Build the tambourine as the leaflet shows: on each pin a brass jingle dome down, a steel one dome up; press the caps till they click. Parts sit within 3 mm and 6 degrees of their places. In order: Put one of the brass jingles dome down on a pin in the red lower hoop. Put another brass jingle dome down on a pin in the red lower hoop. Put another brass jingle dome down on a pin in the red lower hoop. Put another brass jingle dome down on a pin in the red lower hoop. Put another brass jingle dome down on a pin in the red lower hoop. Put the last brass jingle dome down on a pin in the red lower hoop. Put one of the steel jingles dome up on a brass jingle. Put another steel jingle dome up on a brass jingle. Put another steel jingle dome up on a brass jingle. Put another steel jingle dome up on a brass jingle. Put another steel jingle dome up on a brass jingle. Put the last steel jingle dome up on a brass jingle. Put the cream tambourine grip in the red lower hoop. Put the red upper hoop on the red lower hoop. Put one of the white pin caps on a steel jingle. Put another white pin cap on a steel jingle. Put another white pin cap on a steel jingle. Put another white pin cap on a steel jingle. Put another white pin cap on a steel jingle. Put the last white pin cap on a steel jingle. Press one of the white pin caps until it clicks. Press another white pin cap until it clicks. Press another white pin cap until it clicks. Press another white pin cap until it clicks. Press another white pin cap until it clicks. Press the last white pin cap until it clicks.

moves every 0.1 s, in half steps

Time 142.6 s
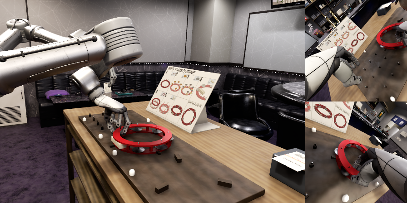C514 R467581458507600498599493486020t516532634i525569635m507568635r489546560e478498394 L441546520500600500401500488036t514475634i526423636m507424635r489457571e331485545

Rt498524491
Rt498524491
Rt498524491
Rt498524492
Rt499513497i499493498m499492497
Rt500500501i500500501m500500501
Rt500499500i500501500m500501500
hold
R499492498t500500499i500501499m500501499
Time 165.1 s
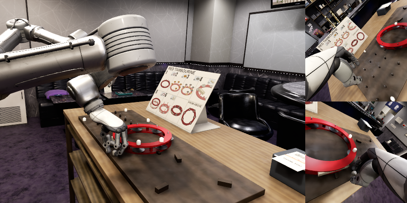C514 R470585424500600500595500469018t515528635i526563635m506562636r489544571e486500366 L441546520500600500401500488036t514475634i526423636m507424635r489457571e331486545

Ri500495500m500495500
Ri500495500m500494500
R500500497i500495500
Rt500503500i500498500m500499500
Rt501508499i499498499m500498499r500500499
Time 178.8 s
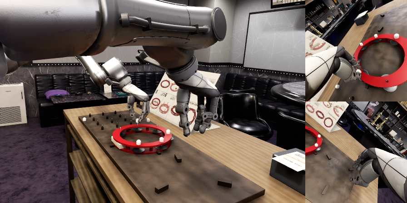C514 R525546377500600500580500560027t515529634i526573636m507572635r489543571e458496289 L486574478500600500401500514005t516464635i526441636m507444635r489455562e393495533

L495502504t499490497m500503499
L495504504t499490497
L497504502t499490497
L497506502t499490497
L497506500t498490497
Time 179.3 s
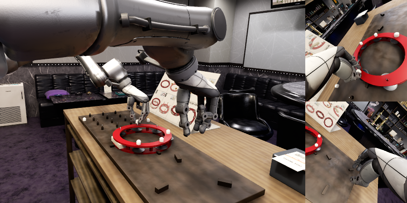C514 R525546377500600500580500560027t515529634i526573636m507572635r489543571e458496289 L486576478500600500401500514006t516464635i526441636m507443636r489455562e393496534

L497506500t498490497
L498506501t498490497
Lt498490497
Lt498490497i498507497
Lt499490497
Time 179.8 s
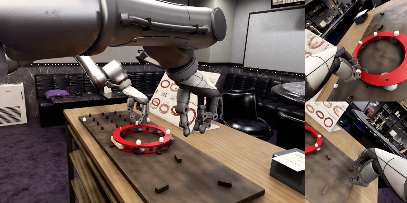C514 R525546377500600500580500560027t515529634i526573636m507572635r489543571e458496289 L486577478500600500401500514006t516464635i526441636m507443636r489455562e393497534

Lt499490497
Lt499492498i499505498
Lt500497500i500502500m500501500
Lt500501500i500499500m500499500
hold
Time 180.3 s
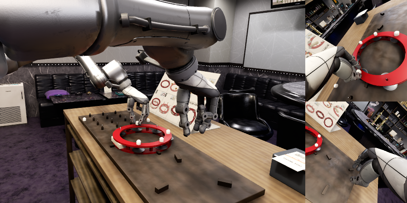C514 R525546377500600500580500560027t515529634i526573636m507572635r489543571e458496289 L486577479500600500401500514008t516465635i526440636m507443636r489455562e393497534

Li500499500m500499500
Lt500501500i500499500m500498500
Lt500503500i500497500m500496500
Lt499506499i500491499m500490499r500501503
L497496500t499507499i500490499m500487499r500501506
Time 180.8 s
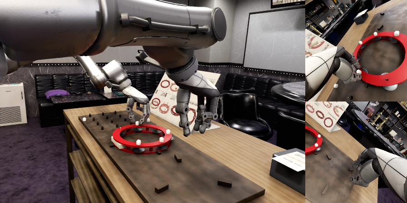C514 R525546377500600500580500560027t515529634i526573636m507572635r489543571e458496289 L486577478500600500401500514018t515469635i526434636m507436635r489455563e393497534

L496484501i500491500m500489500r500501506
L497472502t500502500i500496500r500501506
L503468518t500499500
L507472537t500498500r500500503
L515478566
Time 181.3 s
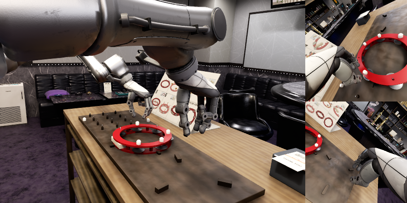C514 R525546377500600500580500560027t515529634i526573636m507572635r489543571e458496289 L487571483500600500401500515028t515472634i526428635m507427636r489456571e391494534

L523486587r500500501
L527496599e491494504
L525504600
L522516592
L519530578
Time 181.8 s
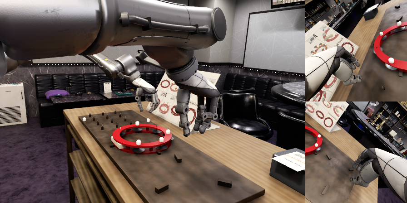C514 R525546377500600500580500560027t515529634i526573636m507572635r489543571e458496289 L494572508500600500401500515027t515471634i526428635m507427636r489456571e388493536

L513540552
L505540528
L500530510
L497518502
L497508500
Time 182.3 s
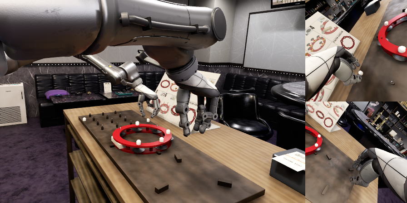C514 R525546377500600500580500560027t515529634i526573636m507572635r489543571e458496288 L496580513500600500401500515027t515471634i526428635m507427636r489456571e389499537

hold
hold
hold
L498510501
L498522501e512512496
L498524501
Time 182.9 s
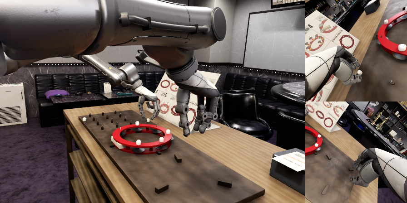C514 R525546377500600500580500560027t515529634i526573636m507572635r489543571e458496289 L496583513500600500401500515027t515471634i526428635m507427636r489456571e390501537

L498516501
hold
L497500500
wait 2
L497500500t500498500i500501500m500502500
Lt501495500i500505500m500505500
